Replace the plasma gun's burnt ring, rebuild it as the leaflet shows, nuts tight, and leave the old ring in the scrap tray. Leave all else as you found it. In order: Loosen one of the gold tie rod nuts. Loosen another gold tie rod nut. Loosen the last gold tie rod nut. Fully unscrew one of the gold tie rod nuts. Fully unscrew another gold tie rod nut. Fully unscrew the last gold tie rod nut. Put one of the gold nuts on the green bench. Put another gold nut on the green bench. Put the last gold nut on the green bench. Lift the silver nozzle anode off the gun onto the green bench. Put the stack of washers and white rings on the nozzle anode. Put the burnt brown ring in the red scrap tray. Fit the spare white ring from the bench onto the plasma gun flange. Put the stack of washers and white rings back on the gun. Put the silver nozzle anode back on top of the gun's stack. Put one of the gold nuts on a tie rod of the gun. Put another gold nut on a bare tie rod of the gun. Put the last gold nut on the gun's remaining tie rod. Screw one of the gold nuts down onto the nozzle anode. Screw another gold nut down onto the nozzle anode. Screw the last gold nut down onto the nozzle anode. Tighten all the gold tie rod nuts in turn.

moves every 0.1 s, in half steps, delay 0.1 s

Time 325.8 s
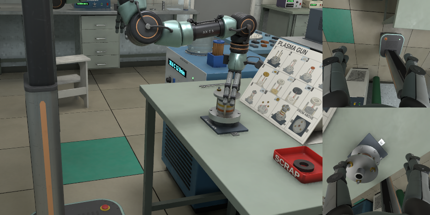C522 R566605548500600501461500408126t500422644i512574647m488574647e490550525 L459583680500600500534500406126t500575645i512426647m488426647e382545682

R471500499500544500500t500507502
R468500502499544502500t500507503
R464500505499544502500t500508503
R461500512499542502500
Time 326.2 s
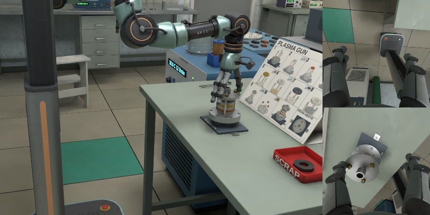C522 R561605548501600501430501429126t500422644i512574647m488574647e484552523 L459583680499600500534500406126t500575645i512426647m488426647e382545682

R459500520499542502500t500509503
R467502517499530502500t500509504
R479504512
Rt500508503
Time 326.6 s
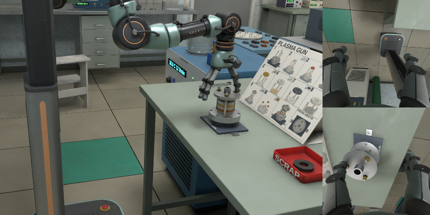C522 R556605551502600500413502450126t500424645i512574647m488574647e480554524 L459583680500600500534500406126t500575645i512426647m488426647e382545682

R490502506500496504500
hold
Rt500508503
hold
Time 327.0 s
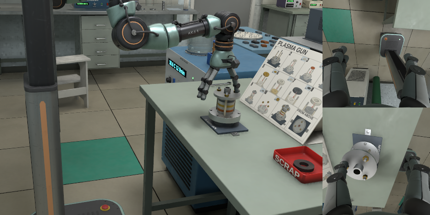C522 R556605551502600500413502451126t500425645i512574647m488574647e480554524 L460583680499600500534500406126t500575645i512426647m488426647e383545681

hold
R493504488500478504500
R500504460500454504500
R530502457498440504500
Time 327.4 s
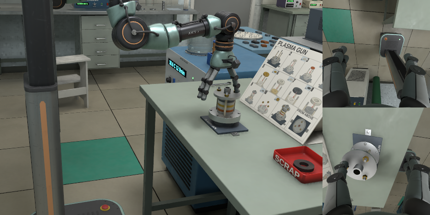C522 R556605550501600501415502447126t500424645i512574647m488574647e480554523 L459583680500600500534500406126t500575645i512426647m488426647e382545682

R578500478499436502500t500504501
R580500515499436502500
R543502552500436500500t500498499
R498500541498438499500t500497499
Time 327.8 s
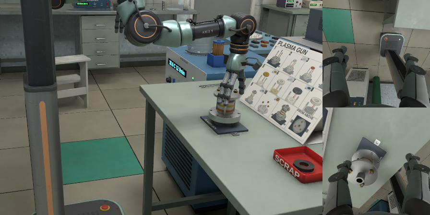C522 R569606547499600501452500412126t500431647i512574647m488574647e493549528 L459583680500600500534500406126t500575645i512426647m488426647e383545682

R468496498498440499500t500495499
R480496468501438498500t500496499
R522500464500438500500t500498499
R536500477500466500500
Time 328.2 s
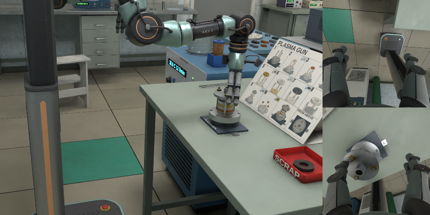C522 R567605547500600500497500400126t500425646i512574647m488574647e492549525 L459583680500600500534500406126t500575645i512426647m488426647e382545682

R514500498500510500500
R492500507500536500500t500501501
R484498506498546499500t500504502
R481498502498548499500
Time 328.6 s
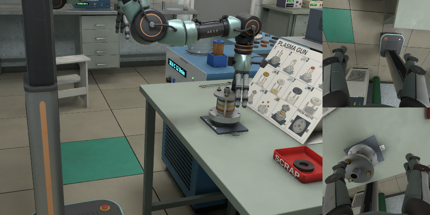C522 R570606547499600501494501400126t500421644i512574647m488574647e493549525 L459583680500600500534500406126t500575645i512426647m488426647e383545681

R482498500500544500500t500505502
R479500497500544500500t500505502
R479500497500546500500
R475500497500546500500t500506502
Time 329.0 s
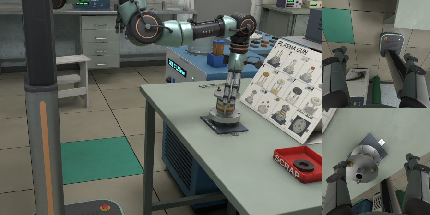C522 R566605548500600501458501409126t500422644i512574647m488574647e489550524 L459583680500600500534500406126t500575645i512426647m488426647e382545682

R471500499499546502500
R468500502499544502500t500507503
R463500507499544502500t500508503
R462500510499542502500
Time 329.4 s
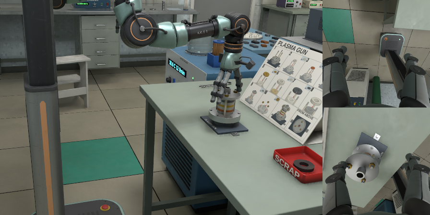C522 R561605549501600501430501428126t500422644i512574647m488574647e484552523 L459583680500600500534500406126t500575645i512426647m488426647e382545682

R460502518499542502500t500509504
R466504510498530504500t500510504
R474502494t500511505
R481502489t500511504
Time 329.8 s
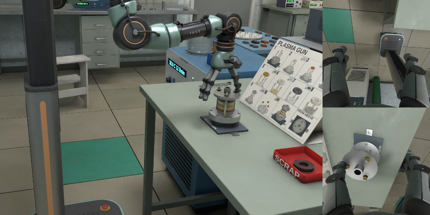C522 R556605551501600500414501449126t500422644i512574647m488574647e480554524 L460583680499600500534500406126t500575645i512426647m488426647e382545682

R492500494
hold
Rt500502501
Rt500501500i500499500m500499500
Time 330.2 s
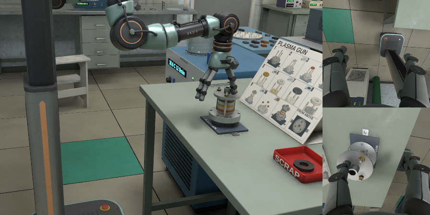C522 R554605549500600500414500449126t500430647i512574647m488574647e480554522 L459583680500600500534500406126t500575645i512426647m488426647e383545681

R497492496t500506498i500491500m500491500
R497478496500498500500t500507498i500488500m500488500
R504468502500492500500t500507498i500489500m500489500
R513466506500484500500t500499499i500490499m500489499
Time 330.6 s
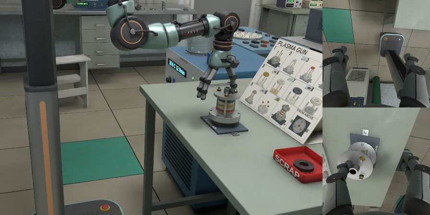C522 R554603549500600500414500448114t500435647i512566647m488566647e480553521 L459583680500600500534500406126t500575645i512426647m488426647e383545681

R530474517500464500500t500492500i500489500m500489500
R550486525500438500500t500497500i500501500m500499500
R563494531500422500500t500506501i500498501m500498501
R568498533500416500500t500506500i500496500m500496500
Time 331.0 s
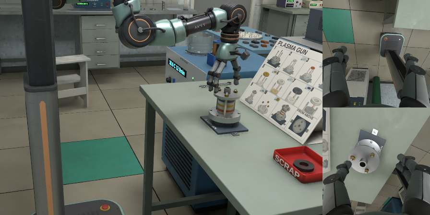C522 R563598553500600500438500422107t500433646i512557647m488556647e490551529 L459583680500600500534500406126t500575645i512426647m488426647e383545681

R557496525500428500500t500511500i500497500m500496500
R539496517501450498500t500510499i500497499m500497499
R518496509501474498500t500504499i500497499m500498499
R504496502501490498500t500502500m500498500
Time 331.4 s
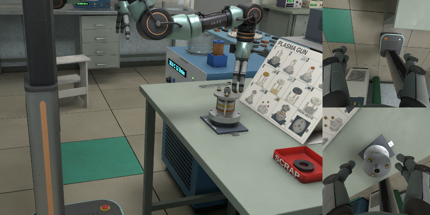C522 R574598558499600501479500402091t500445646i512554647m488552647e498547536 L460583680500600500534500406126t500575645i512426647m488426647e382545682

R498498499t500501500i500498500m500499500
Rt500499500i500499500
Rt500503500i500497500m500497500
Ri500500501m500500501
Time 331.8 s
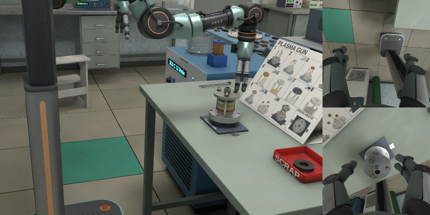C522 R574598558500600501482501402089t500445646i512551646m488551646e498547536 L459583680500600500534500406126t500575645i512426647m488426647e382545682

Rm500501500
R499498497i500501500m500501500
hold
hold
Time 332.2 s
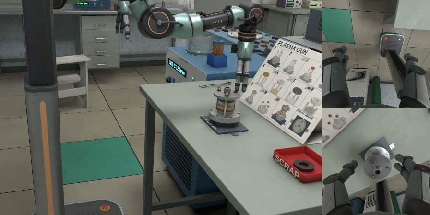C522 R574598559500600501481501402087t500447646i512551647m488551647e498547536 L459583680500600500534500406126t500575645i512426647m488426647e382545682

hold
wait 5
R496500498
R496500500500490500500t500508498i500491497m500492498
R496498505500474500500t500512493i500488492m500488493
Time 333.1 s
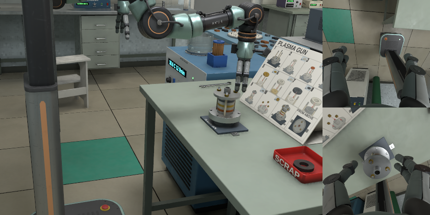C522 R574598558500600501482501402086t500448646i512550646m488551647e498547535 L459583680500600500534500406126t500575645i512426647m488426647e382545682

R494498508500452500500t500511493i500487490m500487491
R490498511500430500500t500507493i500487487m500486486
R488500514500416500500t500509491i500488491m500489490
R488498514501412498500t500511490i500489494m500490493
